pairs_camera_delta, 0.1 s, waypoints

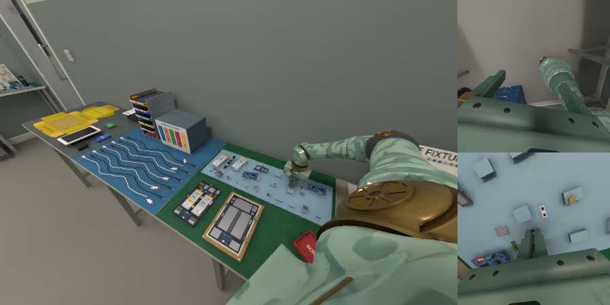R 323 163 783, 0 78 62, -80 -37 47, 6. L -480 361 134, 0 78 62, 79 -39 48, 110. Base. Camera 1528, 0 -78 -62

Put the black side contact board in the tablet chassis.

R: position x=-7 y=-12 z=-12 rotation rx=-0.5 ry=+0.0 rz=+0.0 grip=+1 | L: position x=+0 y=+0 z=+0 rotation rx=+0.0 ry=-0.2 rz=+0.2 | base forward=+0 left=+0 turn_left=+0.0
